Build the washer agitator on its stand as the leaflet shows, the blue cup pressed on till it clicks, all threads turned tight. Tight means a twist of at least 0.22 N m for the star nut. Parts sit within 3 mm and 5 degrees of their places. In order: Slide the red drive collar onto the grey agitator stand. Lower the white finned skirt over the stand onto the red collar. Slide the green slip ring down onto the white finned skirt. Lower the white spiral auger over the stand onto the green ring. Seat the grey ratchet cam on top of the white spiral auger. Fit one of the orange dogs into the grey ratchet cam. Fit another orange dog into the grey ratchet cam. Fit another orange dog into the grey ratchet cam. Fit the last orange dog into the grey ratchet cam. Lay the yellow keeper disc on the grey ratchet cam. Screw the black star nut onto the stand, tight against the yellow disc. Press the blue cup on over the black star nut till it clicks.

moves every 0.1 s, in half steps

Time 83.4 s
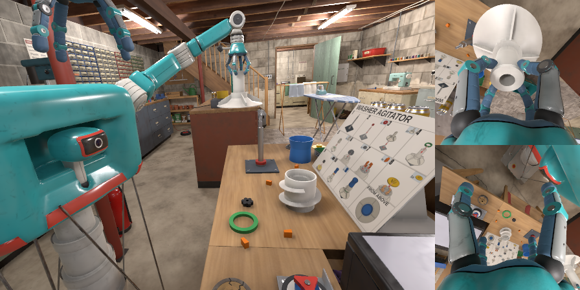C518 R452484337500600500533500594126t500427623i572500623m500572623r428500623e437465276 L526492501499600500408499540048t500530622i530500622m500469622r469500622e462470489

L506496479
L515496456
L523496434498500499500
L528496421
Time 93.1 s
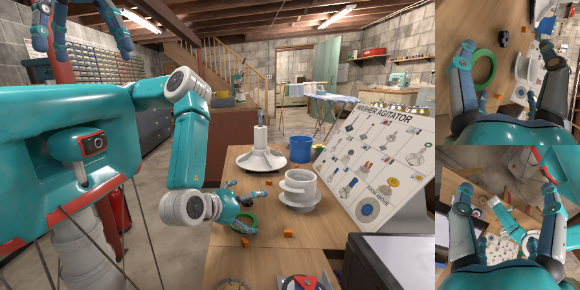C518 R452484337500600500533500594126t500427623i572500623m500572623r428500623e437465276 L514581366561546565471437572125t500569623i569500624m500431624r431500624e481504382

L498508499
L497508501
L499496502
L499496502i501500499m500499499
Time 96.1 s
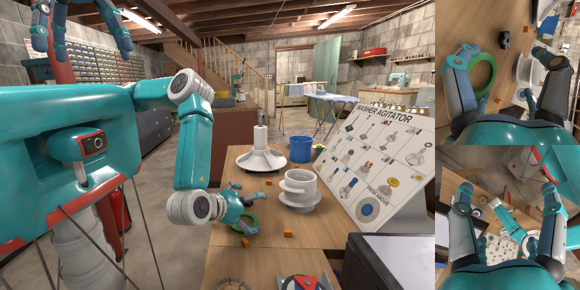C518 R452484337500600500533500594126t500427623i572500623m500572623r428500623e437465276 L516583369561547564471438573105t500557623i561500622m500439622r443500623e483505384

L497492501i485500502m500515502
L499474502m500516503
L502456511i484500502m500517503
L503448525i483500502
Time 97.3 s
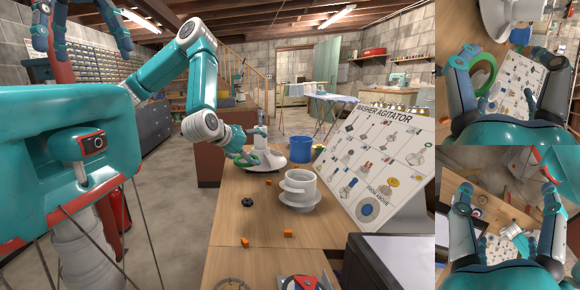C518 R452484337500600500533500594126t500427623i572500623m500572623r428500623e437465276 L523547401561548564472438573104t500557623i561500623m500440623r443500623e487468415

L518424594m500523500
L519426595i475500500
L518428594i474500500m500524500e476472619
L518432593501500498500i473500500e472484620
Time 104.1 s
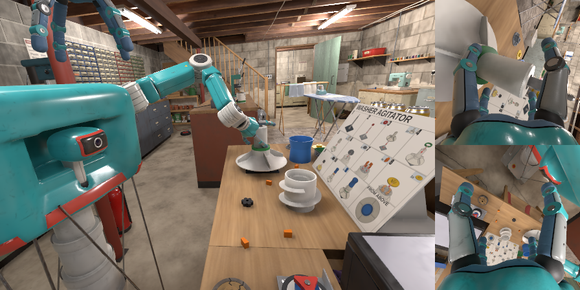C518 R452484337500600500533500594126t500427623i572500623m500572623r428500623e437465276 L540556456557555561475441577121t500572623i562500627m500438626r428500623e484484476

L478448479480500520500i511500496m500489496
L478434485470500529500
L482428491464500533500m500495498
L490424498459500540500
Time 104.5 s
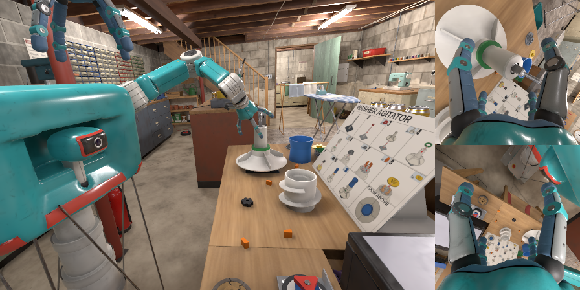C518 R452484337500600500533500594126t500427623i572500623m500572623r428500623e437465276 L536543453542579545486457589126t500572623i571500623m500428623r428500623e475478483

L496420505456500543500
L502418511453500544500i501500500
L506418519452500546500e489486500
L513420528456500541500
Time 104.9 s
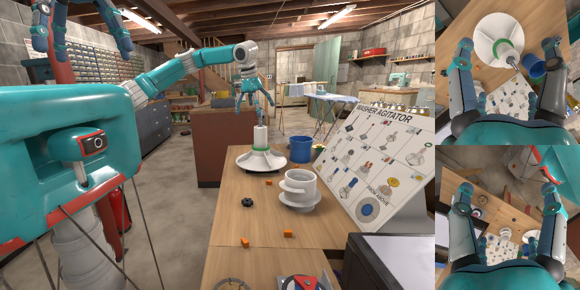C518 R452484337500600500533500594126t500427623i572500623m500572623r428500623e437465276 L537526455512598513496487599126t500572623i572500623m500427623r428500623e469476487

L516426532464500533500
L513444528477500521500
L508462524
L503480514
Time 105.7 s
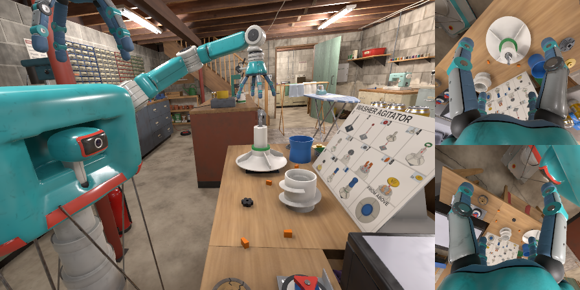C518 R452484337500600500533500594126t500427623i572500623m500572623r428500623e437465276 L539515461500600499497501600126t500572623i572500623m500427623r428500623e472474483

B500500499
B500500493
B499500481
L499498497 B498500465
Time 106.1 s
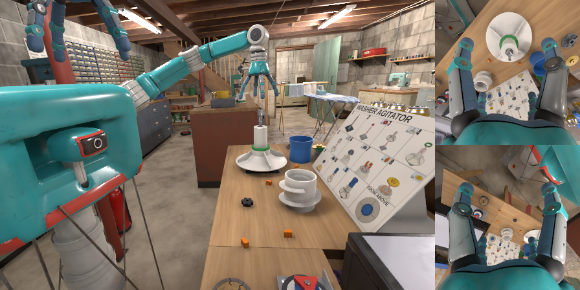C518 R451484336500600500536500593126t500427623i572500623m500572623r428500623e435465275 L542516456500600499500501600126t500572623i572500623m500427623r428500623e474474482

B498499452
B497497443
R501498496 L503500497 B497496433
R498498499 L501498498 B497495426
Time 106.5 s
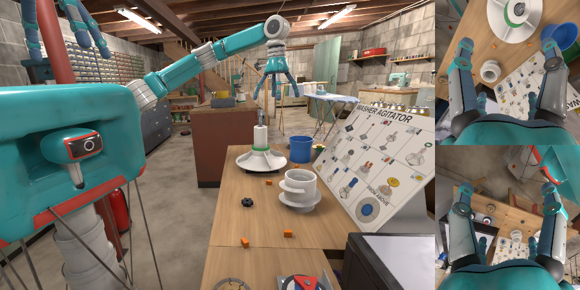C518 R443484328500600500552500586126t500427623i572500623m500572623r428500623e419465271 L554516430500600499517501599126t500572623i572500623m500427623r428500623e490474469

B497492424
B497490424
B497488426
R500498500 L500498500 B498486430
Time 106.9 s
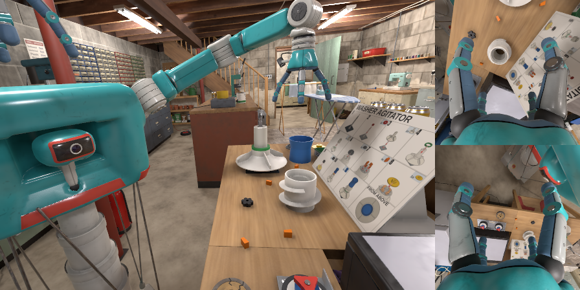C518 R432484320500600500568500573126t500427623i572500623m500572623r428500623e397465269 L562515398500600500536501593126t500572623i572500623m500427623r428500623e508474448

B499483437
B500481448
L499498502 B500480463
L500498504 B501478481
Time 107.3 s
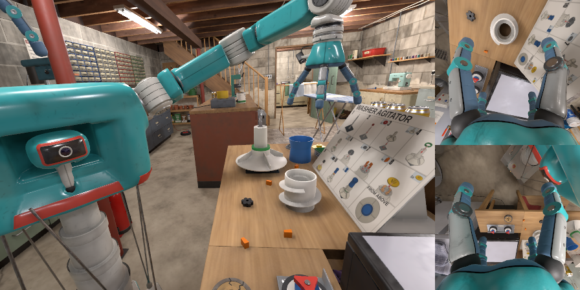C518 R426484315500600500577500563126t500427623i572500623m500572623r428500623e381465270 L564516374499600500549500587126t500572623i572500623m500427623r428500623e518474430

B502477491
L497496503 B506476491
B514476482
L500498496 B522475477
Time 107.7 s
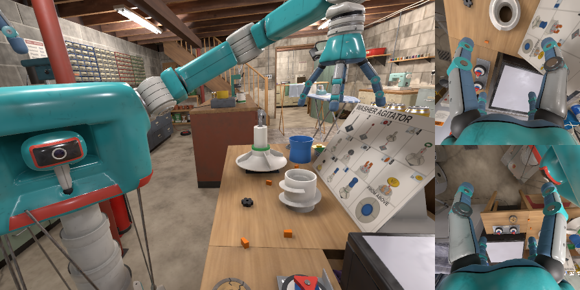C518 R422484309500600500583500556126t500427623i572500623m500572623r428500623e375465269 L566515356500600499556501583126t500572623i572500623m500427623r428500623e524474417

B528476470
L502500501 B534475460
B539473454
L498498493 B541472448
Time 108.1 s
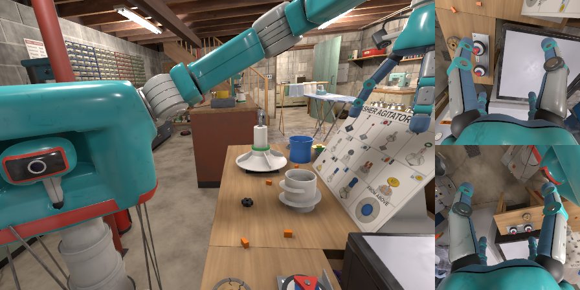C518 R420484291500600500591500541126t500427623i572500623m500572623r428500623e366465260 L569515312499600500570501571126t500572623i572500623m500427623r428500623e538474382

B541472445
B540470449
B537468458
B533466465
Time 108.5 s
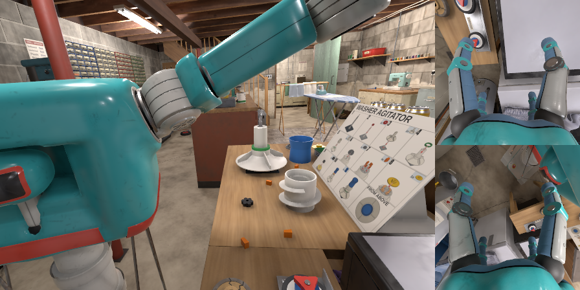C518 R413484272500600500598500521126t500427623i572500623m500572623r428500623e354465253 L563515261499600500583500555126t500572623i572500623m500427623r428500623e547474335

B527465476
L500496504 B519463489
B510462503
L500494511 B501461514
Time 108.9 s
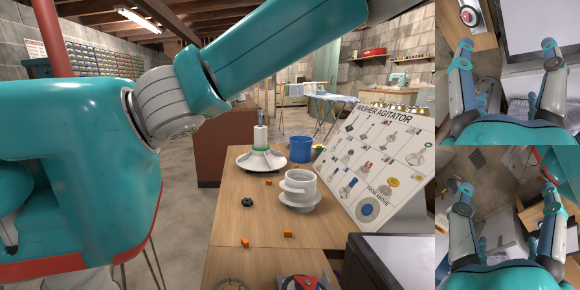C518 R409484263500600501599500513126t500427623i572500623m500572623r428500623e347465250 L559516240500600501588500548126t500572623i572500623m500427623r428500623e549474311

B490460513
B477462485
L495496502 B465467447
L491494496 B456468432
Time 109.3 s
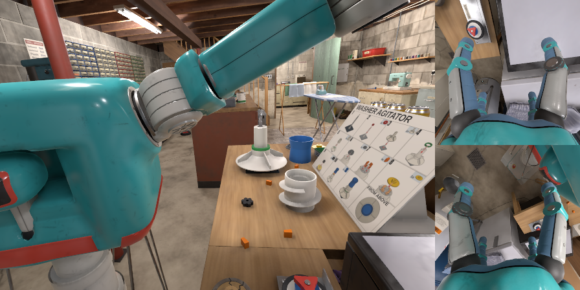C518 R408484273500600500599500514126t500427623i572500623m500572623r428500623e349465255 L558515253499600500587500550126t500572623i572500623m500427623r428500623e548474324

R497498503 B449468424
L501498503 B442468418
B435468412
B431468409
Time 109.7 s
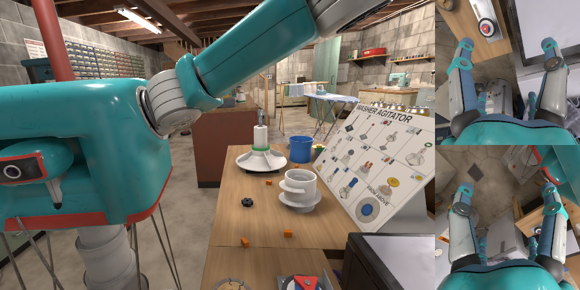C518 R396484297500600500600500498126t500427623i572500623m500572623r428500623e335465287 L540515252499600500594500534126t500572623i572500623m500427623r428500623e543474323

L499498502500502500500 B430467407
B430466406
B431466406
B435464410
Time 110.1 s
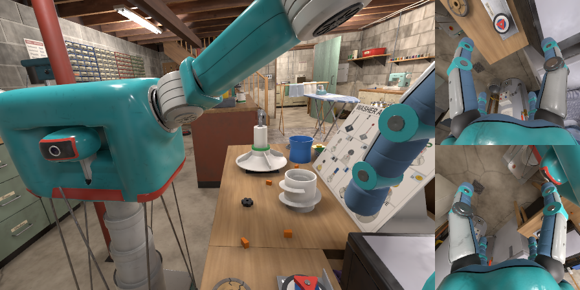C518 R388484328500600500598500479126t500427623i572500623m500572623r428500623e326465330 L521515256500600500599500515126t500572623i572500623m500427623r428500623e536474325

B443463417
R501498498 B452461424
B462461431
L501498498 B473460441
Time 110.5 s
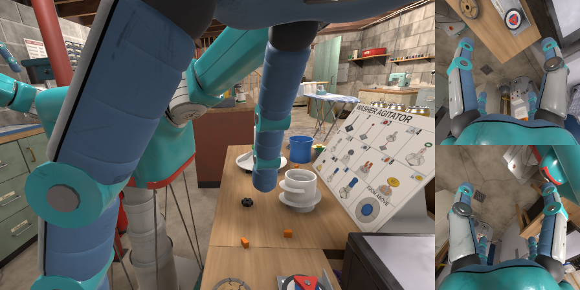C518 R385484350500600500594500467126t500427623i572500623m500572623r428500623e324465362 L508515262500600500600500503126t500572623i572500623m500427623r428500623e532474329

L503498499 B486459452
L503500497 B496459464
B496459477
R501498498 L500498500500498500500 B488459499
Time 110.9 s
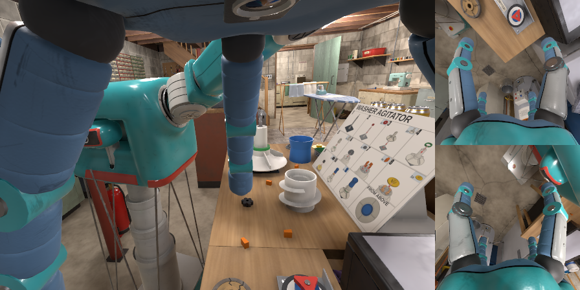C518 R385485353500600501594500465126t500427623i572500623m500572623r428500623e324465371 L506516264500600501600500501126t500572623i572500623m500427623r428500623e530474329

L510494512 B477460510
B467461517
L500494506 B459463527
R499500497 L500498500 B451465537
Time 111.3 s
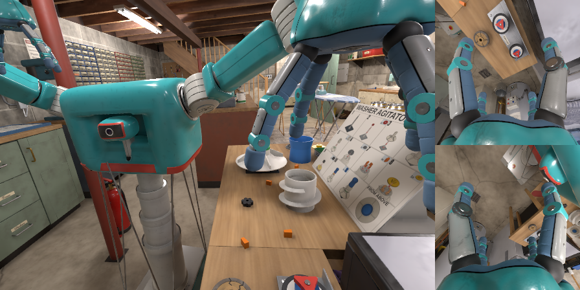C518 R398484368500600500598500478126t500427623i572500623m500572623r428500623e333465375 L530515295500600500599500515126t500572623i572500623m500427623r428500623e544474359

B445466545
L504496506 B441470548
R500496504 B438473551
B437476555
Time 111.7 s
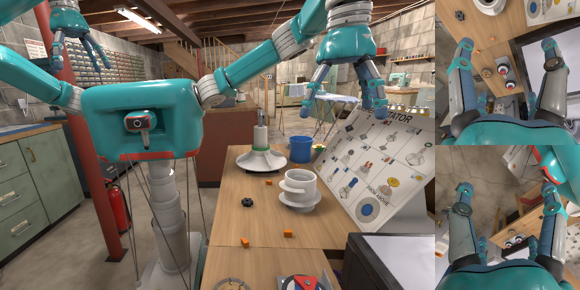C518 R414484392500600500600500499126t500427623i572500623m500572623r428500623e349465385 L559515349499600500593501536126t500572623i572500623m500427623r428500623e558474413

L502498501 B437478556
B439482552
B443485547
B448488543
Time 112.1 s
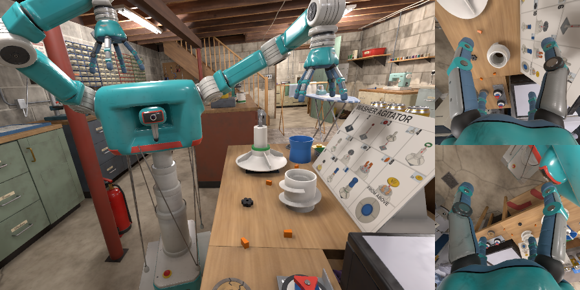C518 R425484417500600500598500520126t500427623i572500623m500572623r428500623e363465397 L575515405499600500584501554126t500572623i572500623m500427623r428500623e561474469

B454490537
L499498497 B462492527
B471494516
L500500494 B481495504
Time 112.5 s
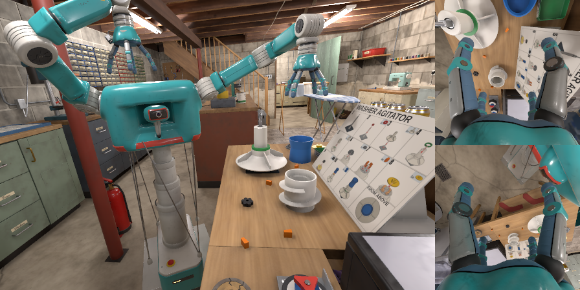C518 R428484432500600500595500530126t500427623i572500623m500572623r428500623e370465406 L579515437499600499578501563126t500572623i572500623m500427623r428500623e557474503

B490495496
B497495498
B501495507
B503495520
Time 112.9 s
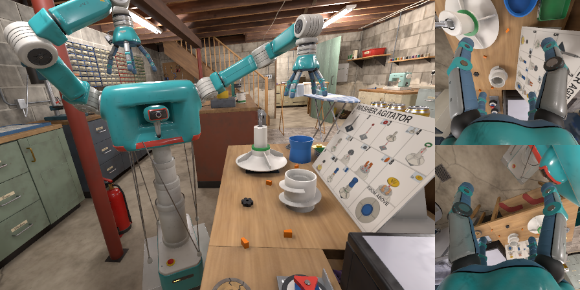C518 R428484432500600500595500530126t500427623i572500623m500572623r428500623e370465408 L579515436499600500578500563126t500572623i572500623m500427623r428500623e557474504

B505495535
L500498504 B507496547
B508497556
L502500501 B510499563
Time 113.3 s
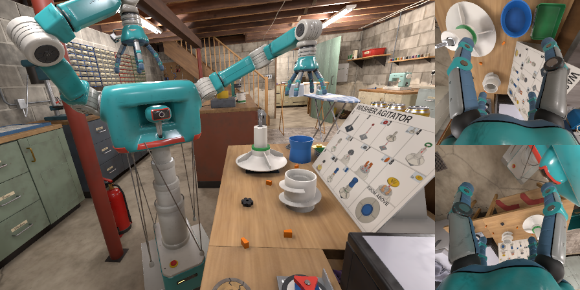C518 R437484431500600500591500542126t500427623i572500623m500572623r428500623e380465400 L586516454499600500569500572126t500572623i572500623m500427623r428500623e556474515

B512501569
R502498501 B514503573
L501498503 B515505576
B517507578
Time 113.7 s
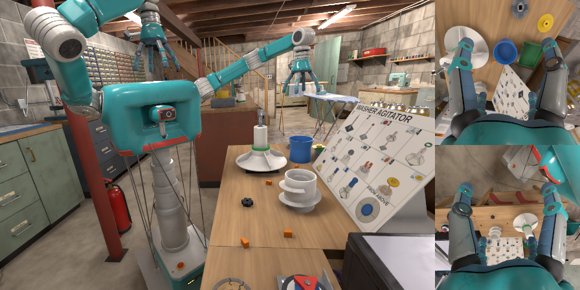C518 R453484430500600500579500561126t500427623i572500623m500572623r428500623e403465388 L594515486499600500551500586126t500572623i572500623m500427623r428500623e551474538

B518510576
B518513570
B518515562
L501498498 B518518559
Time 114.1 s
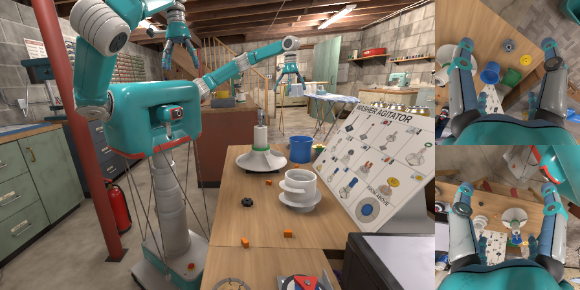C518 R473484434500600500561500580126t500427623i572500623m500572623r428500623e436465380 L594515525500600499527501596126t500572623i572500623m500427623r428500623e538474565

B518520558
B517522556
B515525552
B514527547
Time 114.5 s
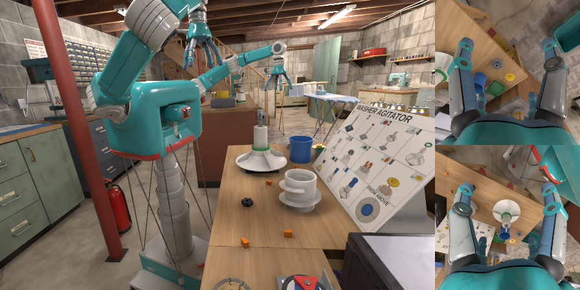C518 R490484440500600500541500591126t500427623i572500623m500572623r428500623e466465379 L587515555500600499505501600126t500572623i572500623m500427623r428500623e524475582

B512529540
L501498498 B511531535
B509533528
B506535520
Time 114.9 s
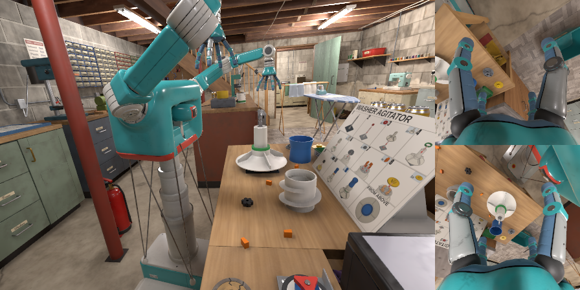C518 R501484446500600500526500597126t500427623i572500623m500572623r428500623e489465383 L579515576500600499489501599126t500572623i572500623m500427623r428500623e512474592

L500498500 B504536511
L500496500 B502538502
B500539493
hold
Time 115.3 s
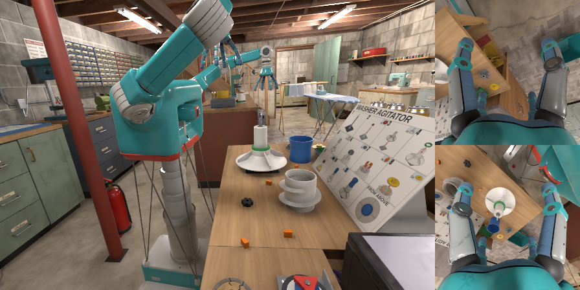C518 R505484448500600500522500598126t500427623i572500623m500572623r428500623e497465385 L578515580500600499485501599126t500572623i572500623m500427623r428500623e508474595

hold
hold
hold
hold
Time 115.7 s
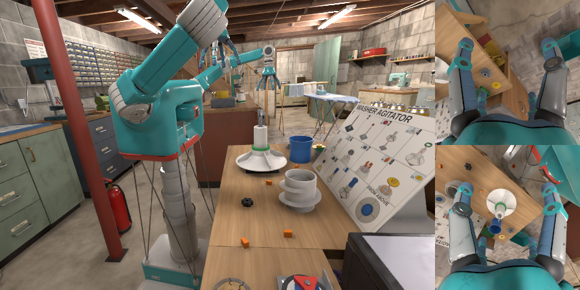C518 R504484447500600500525500597126t500427623i572500623m500572623r428500623e494465384 L580515577500600499488501599126t500572623i572500623m500427623r428500623e511474593

hold
hold
hold
hold
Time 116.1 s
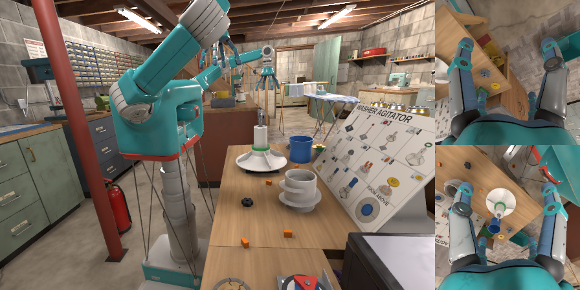C518 R504484447500600500524500597126t500427623i572500623m500572623r428500623e496465384 L579515578500600499486501599126t500572623i572500623m500427623r428500623e510474594

hold
R509514486t500505500i495500500m500495500r505500500e496502483 L504512484t500494500i495500500m500506500r505500500 B500500500
R521530474t500512500i488500500m500488500r512500500e488504463 L508528469t500487500i488500500m500513500r512500500
R539546453e479504447 L518544447m500512500r512500500
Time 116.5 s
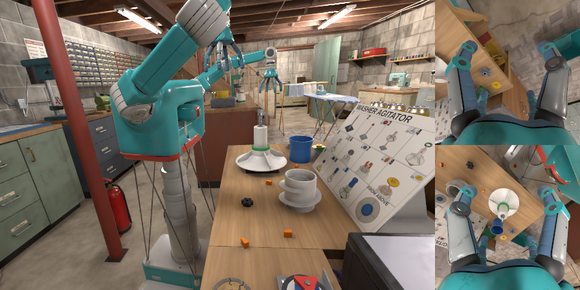C518 R509489442499600500524500597115t500435624i564500624m500564624r436500624e494465380 L583520572499600500487500599114t500563623i564500624m500436623r436500624e513475592

R544558451t500508501i495500501m500495501r505500501e473502441 L510554446t500491500i490500500m500511500r511500500
R547566443t500517502i473500501m500473501r527500501e473506441 L510562435t500494500i490500500m500511500r511500500
R562578427t500499499i497500499m500497499r503500499e485530439 L524572415i489500500m500512500r511500500
R570584417t500497498e495552440 L534580404t500495500i490500500m500511500r511500500
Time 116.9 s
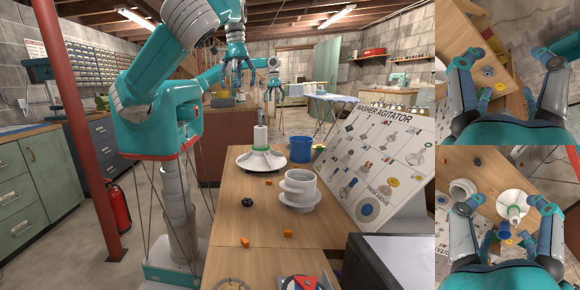C518 R520505428499600500524500597092t500445624i550500625m500550625r450500625e490468367 L585535557500600500486500599093t500555623i552500624m500449623r449500624e518477588

R567584421t500497499i502500499m500502499r498500499e498558448 L532582405t500494500i490500500m500511500r511500500
R561580425t500499499i506500499m500506499r494500499 L526580409t500493500i489500500m500512500r511500500
R561580425 L524576409t500492500i489500500m500512500r511500500
R564584422 L529580408t500491500i488500500m500512500r512500500
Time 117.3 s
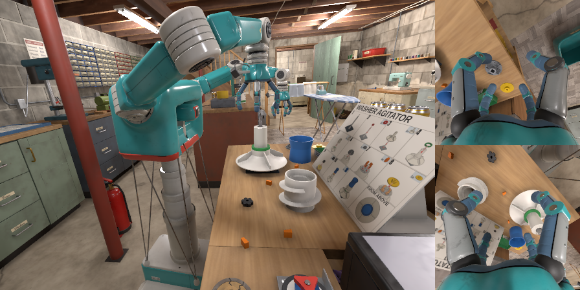C518 R534524411499600500523500597102t500442623i557500623m500557623r443500623e489481357 L591552537500600500486500599072t500547623i540500624m500462623r461500624e530483575

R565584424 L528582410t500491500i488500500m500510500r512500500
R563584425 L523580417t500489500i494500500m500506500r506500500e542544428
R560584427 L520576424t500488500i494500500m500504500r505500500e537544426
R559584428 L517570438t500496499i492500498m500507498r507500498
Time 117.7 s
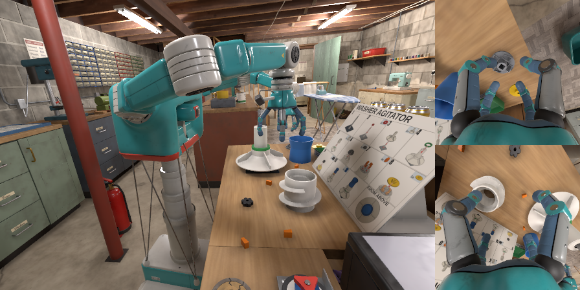C518 R548543395499600500523500597104t500441623i558500623m500558623r442500623e490492353 L597570520500600500486500599051t500534623i531500624m500470623r470500624e539493560

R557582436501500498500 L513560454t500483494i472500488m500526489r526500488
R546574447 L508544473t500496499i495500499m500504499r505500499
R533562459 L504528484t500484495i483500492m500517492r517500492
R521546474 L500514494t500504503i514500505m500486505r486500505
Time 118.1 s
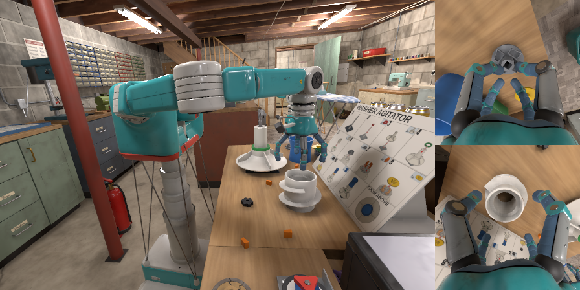C518 R557559384499600500523500597104t500441623i558500623m500558623r441500623e492502352 L599580514500600500486500599023t500522620i515500618m500485618r486500618e542501552

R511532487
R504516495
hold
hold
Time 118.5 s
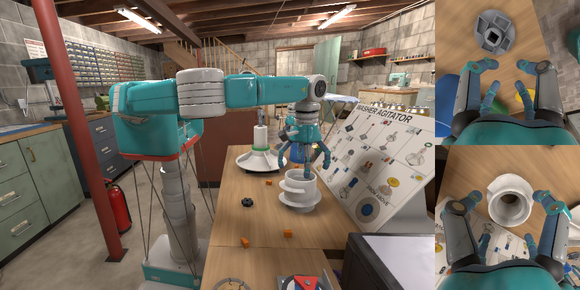C518 R558562382500600500523500597104t500441623i558500623m500558623r441500623e492505353 L599580514500600500486500599044t500529623i529500623m500471623r471500623e542501552

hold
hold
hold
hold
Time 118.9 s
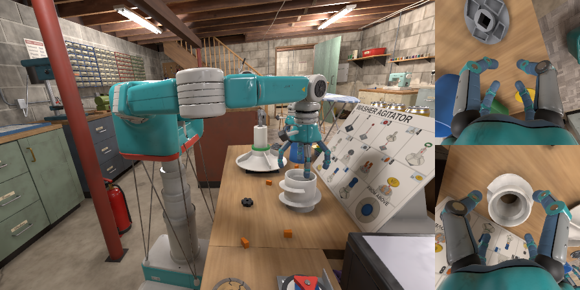C518 R558562383500600500523500597104t500441623i558500623m500558623r441500623e492505353 L599580514500600500486500599045t500529623i529500623m500471623r471500623e542501552

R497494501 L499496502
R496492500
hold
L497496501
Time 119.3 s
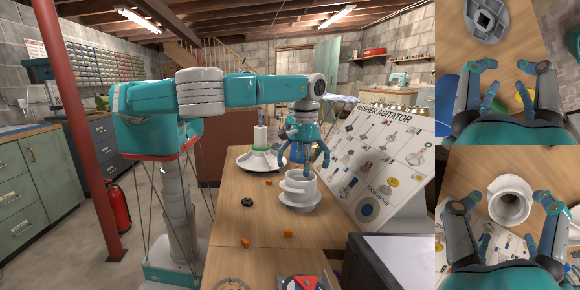C518 R558562382500600500523500597104t500441623i558500623m500558623r441500623e492504353 L599580514500600500486500599045t500529623i529500623m500471623r471500623e542501552

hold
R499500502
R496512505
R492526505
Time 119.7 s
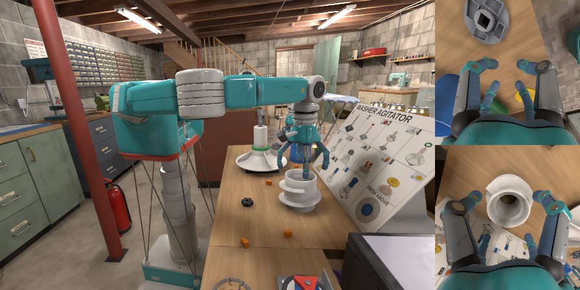C518 R557564383500600500523500597104t500441623i558500623m500558623r441500623e492505353 L599580514500600500486500599045t500529623i529500623m500471623r471500623e542501552

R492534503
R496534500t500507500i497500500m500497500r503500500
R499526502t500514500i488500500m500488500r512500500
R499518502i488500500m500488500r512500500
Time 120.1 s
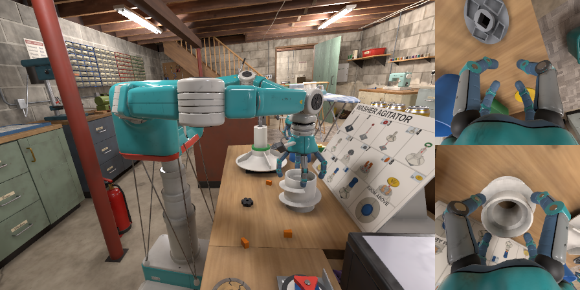C518 R557571383500600500523500597089t500450623i552500623m500552623r448500623e492509352 L599580514500600500486500599045t500529623i529500623m500471623r471500623e542501552

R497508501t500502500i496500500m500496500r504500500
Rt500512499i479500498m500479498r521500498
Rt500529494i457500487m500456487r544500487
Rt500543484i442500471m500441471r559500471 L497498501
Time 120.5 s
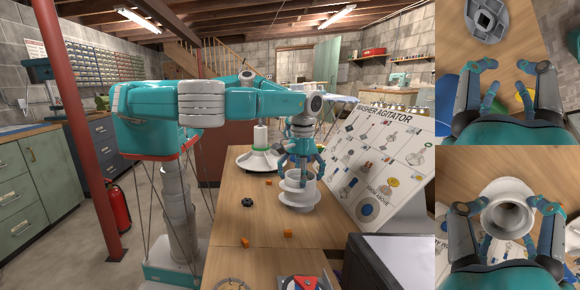C518 R557571383500600500523500597081t500453623i546500623m500547623r453500623e492510352 L599580514500600500486500599045t500529623i529500623m500471623r471500623e542501552

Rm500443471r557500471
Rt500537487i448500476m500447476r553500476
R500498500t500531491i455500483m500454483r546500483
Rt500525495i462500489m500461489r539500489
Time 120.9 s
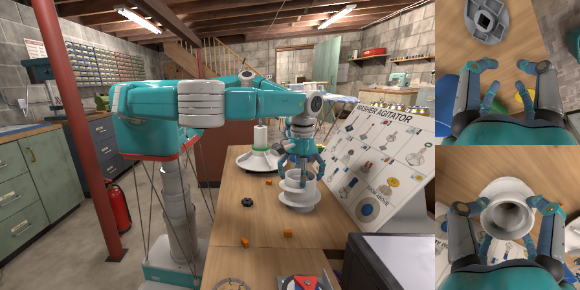C518 R557571383500600500523500597080t500454623i546500623m500547623r453500623e492510352 L599580514500600500486500599045t500529623i529500623m500471623r471500623e542501552

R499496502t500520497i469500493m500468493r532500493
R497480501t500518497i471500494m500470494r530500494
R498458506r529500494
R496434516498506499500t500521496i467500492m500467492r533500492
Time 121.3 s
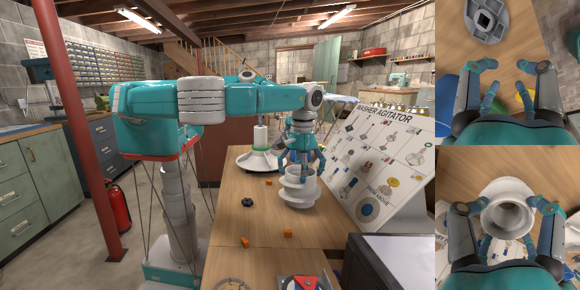C518 R557566384500600500524500597081t500453623i547500623m500547623r452500623e492508352 L599580514500600500486500599045t500529623i529500623m500471623r471500623e542501552

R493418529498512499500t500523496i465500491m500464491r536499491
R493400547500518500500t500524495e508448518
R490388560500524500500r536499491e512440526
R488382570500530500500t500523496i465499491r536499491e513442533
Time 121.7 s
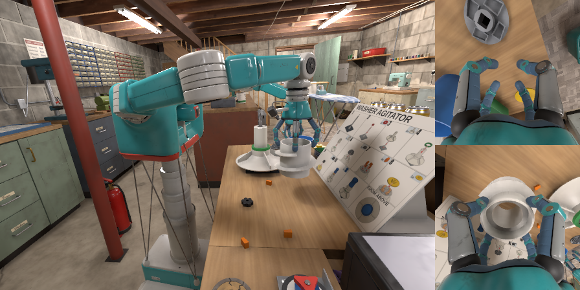C518 R556545395500600500539500592081t500453623i546500623m500547623r453500623e494498356 L599580514500600500487500599045t500529623i529500623m500471623r471500623e542501552

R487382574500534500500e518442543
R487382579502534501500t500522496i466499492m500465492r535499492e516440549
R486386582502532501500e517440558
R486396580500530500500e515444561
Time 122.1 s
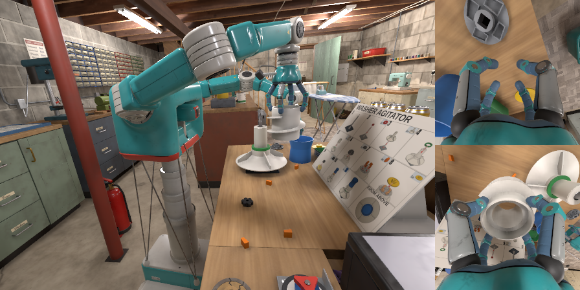C518 R554521412500600500560500580081t500453623i546500623m500547623r453500623e498485366 L599580514500600500486500599045t500529623i529500623m500471623r471500623e542501552

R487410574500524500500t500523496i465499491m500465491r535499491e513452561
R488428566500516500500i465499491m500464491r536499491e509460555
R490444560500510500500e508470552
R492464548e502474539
